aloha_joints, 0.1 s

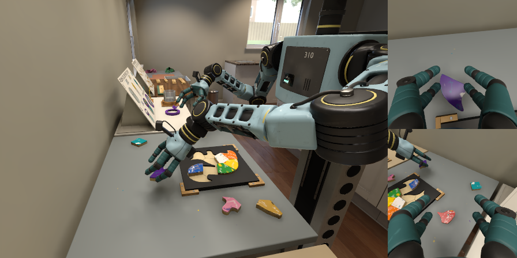R joints -15 34 21 134 68 -72 65, 448 -245 160, 63 53 -57, 64 -76 0, 79, tips 19 -48 131, 19 48 131, -19 48 131, -19 -48 131. L joints 77 35 -97 99 -145 61 -15, 599 92 77, 67 -8 -74, -12 -99 -1, 43, tips 19 29 131, 19 -30 131, -19 -30 131, -19 30 131. Torso joints 728. Base. Camera 579 593 422, -17 -90 -41, -98 18 1
[1.348, 0.610, -1.690, 1.732, -2.532, 1.058, -0.265, 0.38, 0.019, 0.029, 0.131, 0.019, -0.030, 0.131, -0.019, -0.030, 0.131, -0.019, 0.030, 0.131, -0.258, 0.588, 0.366, 2.340, 1.195, -1.251, 1.129, 0.71, 0.019, -0.048, 0.131, 0.019, 0.048, 0.131, -0.019, 0.048, 0.131, -0.019, -0.048, 0.131, 0.728, 0.000, 0.000, 0.000]

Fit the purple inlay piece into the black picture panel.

[1.381, 0.735, -1.746, 1.874, -2.491, 0.893, -0.438, 0.39, 0.019, 0.030, 0.131, 0.019, -0.030, 0.131, -0.019, -0.022, 0.130, -0.019, 0.022, 0.130, -0.257, 0.589, 0.366, 2.341, 1.193, -1.252, 1.131, 0.71, 0.019, -0.048, 0.131, 0.019, 0.048, 0.131, -0.019, 0.048, 0.131, -0.019, -0.048, 0.131, 0.727, 0.000, 0.000, 0.000]
